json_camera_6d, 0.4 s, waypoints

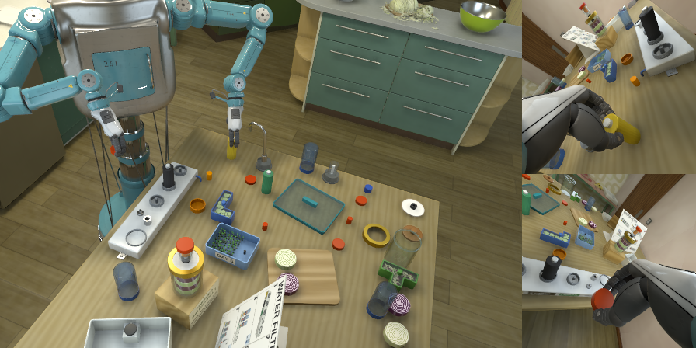R -463 -83 1343, -9 72 69, 56 61 -56, 35, tips 15 18 125, 21 68 125, 4 67 125. L -114 -132 1652, -9 72 69, -19 -70 69, 31, tips 15 -23 124, 21 -69 125, 4 -68 125. Base. Camera 1146, 9 -72 -69
{"right": {"position": [-0.463, -0.083, 1.343], "rotation": [0.821, -0.336, 0.462, 0.563, 0.610, -0.557], "gripper": 0.035, "thumb": [0.015, 0.018, 0.125], "index": [0.021, 0.068, 0.125], "middle": [0.004, 0.067, 0.125]}, "left": {"position": [-0.114, -0.132, 1.652], "rotation": [-0.978, 0.064, -0.200, -0.188, -0.695, 0.694], "gripper": 0.031, "thumb": [0.015, -0.023, 0.124], "index": [0.021, -0.069, 0.125], "middle": [0.004, -0.068, 0.125]}, "base": [0.000, 0.000, 0.000]}

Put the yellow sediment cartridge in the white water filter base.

{"right": {"position": [-0.463, -0.083, 1.343], "rotation": [0.821, -0.336, 0.462, 0.563, 0.610, -0.557], "gripper": 0.020, "thumb": [0.017, 0.040, 0.120], "index": [0.020, 0.055, 0.122], "middle": [0.005, 0.059, 0.122]}, "left": {"position": [-0.118, -0.165, 1.611], "rotation": [-0.978, 0.064, -0.200, -0.188, -0.695, 0.694], "gripper": 0.015, "thumb": [0.017, -0.042, 0.119], "index": [0.021, -0.055, 0.121], "middle": [0.004, -0.061, 0.123]}, "base": [0.000, 0.000, 0.000]}
